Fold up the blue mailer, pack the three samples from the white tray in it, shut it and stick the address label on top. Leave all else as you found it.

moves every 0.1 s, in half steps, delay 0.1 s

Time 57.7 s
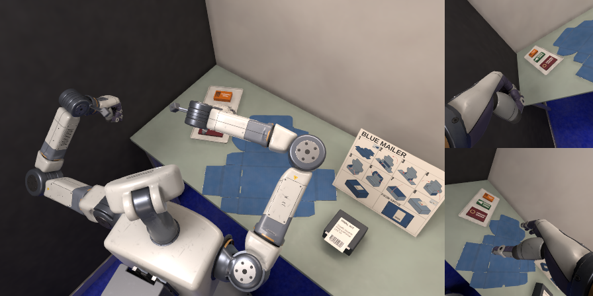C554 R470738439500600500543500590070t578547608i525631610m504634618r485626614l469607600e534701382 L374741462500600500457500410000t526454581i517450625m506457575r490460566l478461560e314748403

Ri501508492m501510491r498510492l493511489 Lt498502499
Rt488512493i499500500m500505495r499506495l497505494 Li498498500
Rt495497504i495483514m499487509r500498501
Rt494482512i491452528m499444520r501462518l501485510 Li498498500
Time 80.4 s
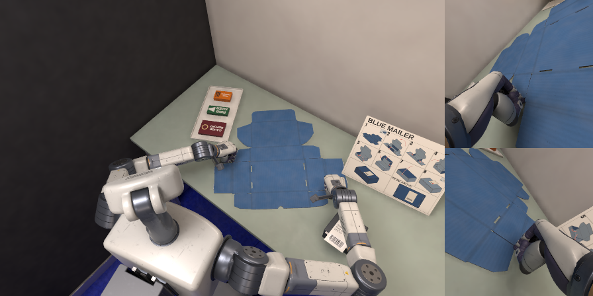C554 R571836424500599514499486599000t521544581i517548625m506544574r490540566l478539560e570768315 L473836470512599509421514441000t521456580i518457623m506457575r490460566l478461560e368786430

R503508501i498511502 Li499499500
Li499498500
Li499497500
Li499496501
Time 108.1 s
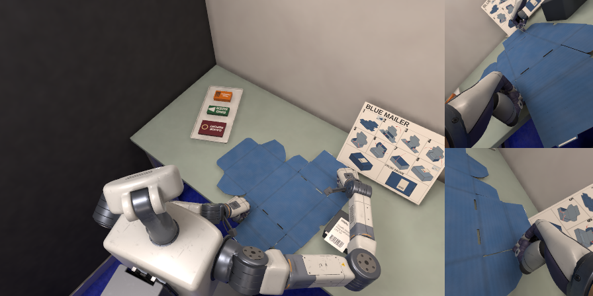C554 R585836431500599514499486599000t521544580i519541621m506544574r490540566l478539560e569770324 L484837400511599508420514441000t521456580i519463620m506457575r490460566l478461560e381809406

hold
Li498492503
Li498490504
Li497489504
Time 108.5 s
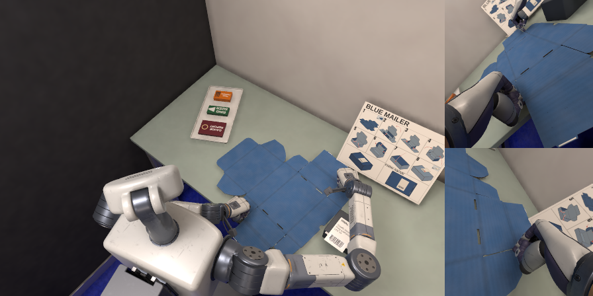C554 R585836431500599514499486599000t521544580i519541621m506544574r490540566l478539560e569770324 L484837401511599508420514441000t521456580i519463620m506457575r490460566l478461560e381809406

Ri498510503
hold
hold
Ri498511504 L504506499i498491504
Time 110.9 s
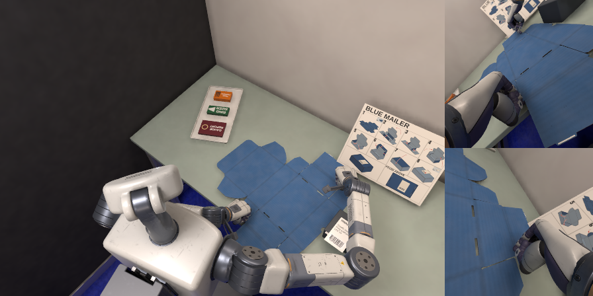C554 R584835433500599515499485599000t521544580i518543622m506544574r490540566l478539560e568770325 L485836397511599509421514441000t521456580i519461620m506457575r490460566l478461560e382810404

R500512500 L507508493i498491504
R500512500i499502501 L507508493
R500512500 L509508492
L509508492
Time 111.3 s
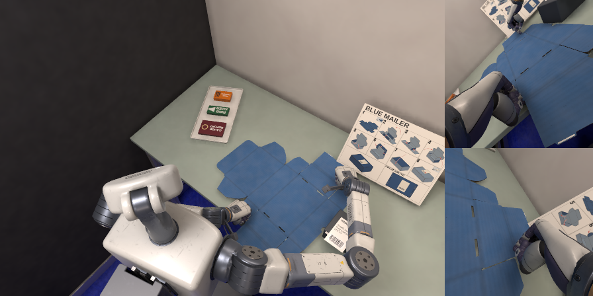C554 R584835433500599515499485599000t521544580i518543622m506544574r490540566l478539560e568770326 L485836396511599509421514441000t521456580i519461621m506457575r490460566l478461560e383811404

Ri499500500 L509508492i498491503
R502512499i500499500 Li498490504
hold
hold
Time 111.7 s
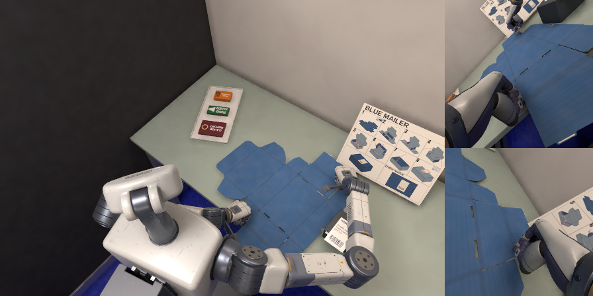C554 R583835434500599515499485599000t521544580i519541622m506544574r490540566l478539560e568770326 L485836396511599509421514441000t521456580i519461621m506457575r490460566l478461560e383811403

hold
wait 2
Ri500502500
Ri499502501
Ri499503501
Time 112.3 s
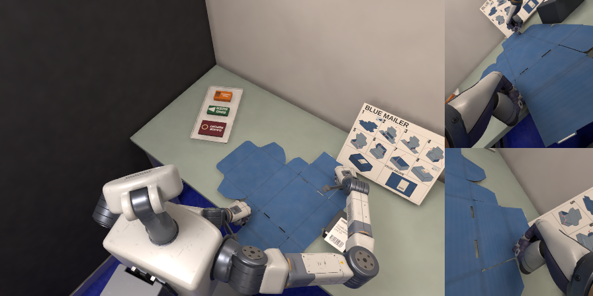C554 R583835434500599515499485599000t521544580i519540621m506544574r490540566l478539560e568770326 L485836396511599509420514441000t521456580i519461621m506457575r490460566l478461560e383811403

Li498490504
hold
hold
hold
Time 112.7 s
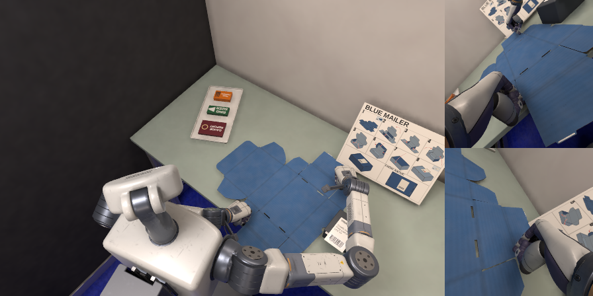C554 R583835434500599515499485599000t521544580i519541621m506544574r490540566l478539560e568770326 L485836396511599508420514441000t521456580i519460621m506457575r490460566l478461560e383811403

Ri500501501
hold
Ri500501500
hold
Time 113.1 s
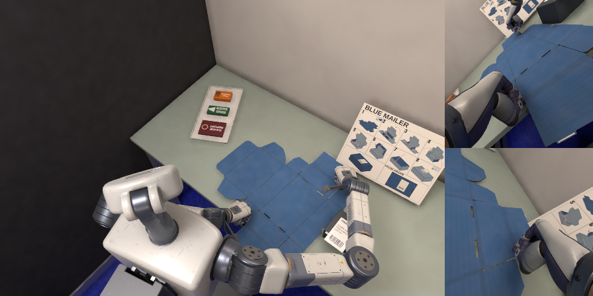C554 R583835434500599515499485599000t521544580i519541621m506544574r490540566l478539560e568770326 L485836396511599509420514441000t521456580i519460621m506457575r490460566l478461560e383811403

hold
hold
hold
Ri499501501
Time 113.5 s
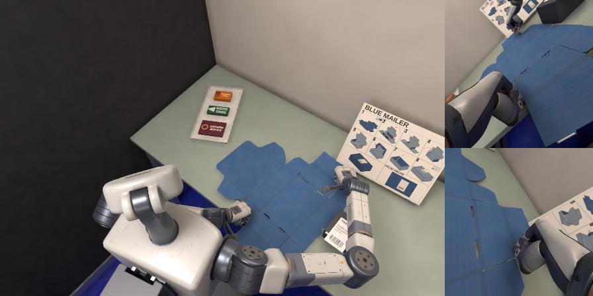C554 R583836434500599515499485599000t521544580i519540621m506544574r490540566l478539560e568770326 L485836396511599508420514441000t521456580i519460621m506457575r490460566l478461560e383811403

Ri500500501
hold
Ri499500500 Li498490504
Ri500501500
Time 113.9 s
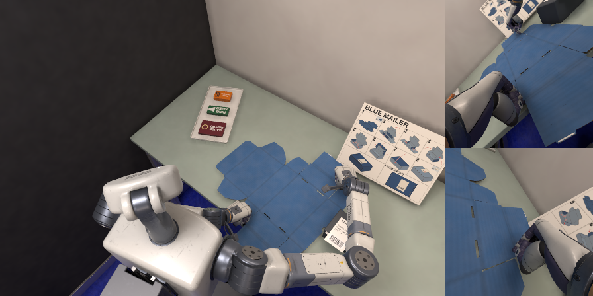C554 R583836434500599515499485599000t521544580i519539621m506544574r490540566l478539560e568770326 L485836396511599509420514441000t521456580i519460621m506457575r490460566l478461560e383811403

hold
Ri499502501
hold
hold
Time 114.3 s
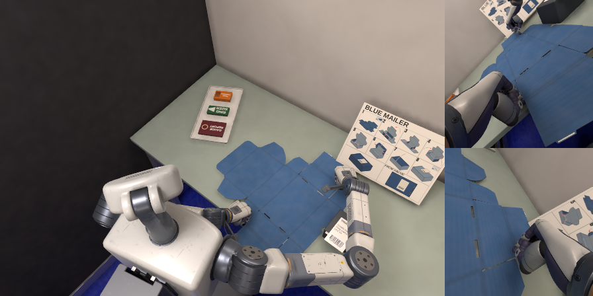C554 R583836434500599515499485599000t521544580i519539620m506544574r490540566l478539560e568770326 L485836395511599508420514441000t521456580i519460621m506457575r490460566l478461560e383811403

hold
hold
Ri499503501 Li498491504
hold
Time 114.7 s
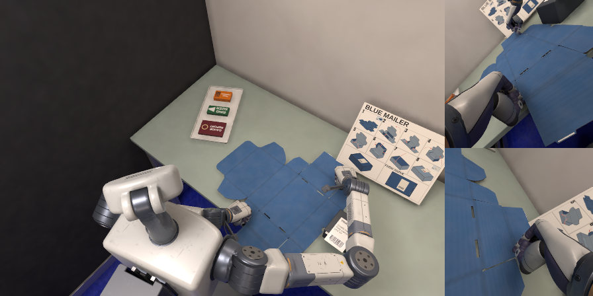C554 R583836434500599515499485599000t521544580i519539621m506544574r490540566l478539560e568770326 L485836395511599508420514441000t521456580i519460621m506457575r490460566l478461560e383811403

hold
hold
hold
hold
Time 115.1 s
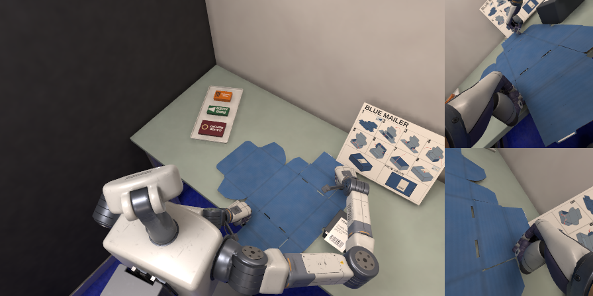C554 R583836434500599515499485599000t521544580i519539620m506544574r490540566l478539560e568770326 L485836395511599508420514441000t521456580i519460621m506457575r490460566l478461560e383811403

Li498490504
hold
Ri499502501
hold
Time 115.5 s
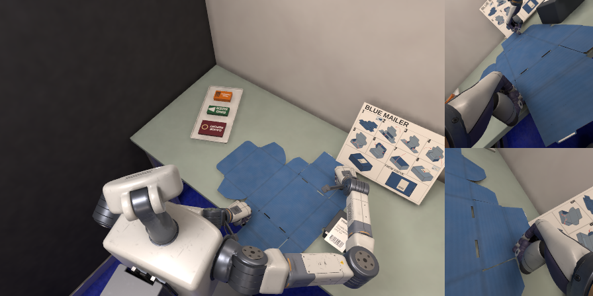C554 R583836434500599515499485599000t521544580i519540621m506544574r490540566l478539560e568770326 L485836395511599508420514441000t521456580i519460621m506457575r490460566l478461560e383811403

Ri500501501 Li498489504
hold
hold
hold
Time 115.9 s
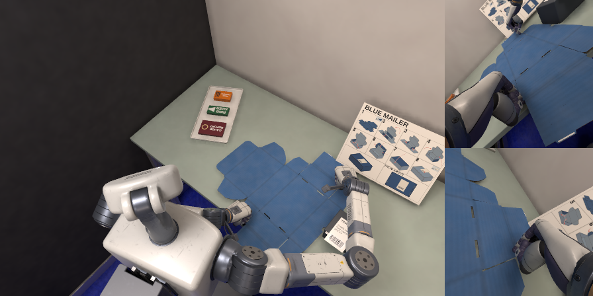C554 R583836434500599515499485599000t521544580i519539621m506544574r490540566l478539560e568770326 L485836395511599508420514441000t521456580i519460621m506457575r490460566l478461560e383811403

Li498490504
Ri499502501 Li498491504
hold
Ri499503501 Li498492504
